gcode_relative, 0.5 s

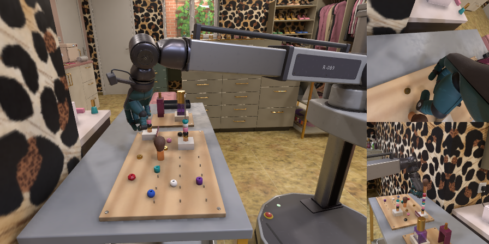R 814 12 75, -11 25 -96, 36 -89 -28, 10, tips 17 27 105, 18 68 106, 6 37 87, -9 31 79, -18 32 70. Base. Camera 808 599 316, -20 -91 -35, -98 22 -2

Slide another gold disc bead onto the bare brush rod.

G91 G1 X-5.2 Y18.9 Z-46.0 A0.0 B0.0 C0.0 S9.6
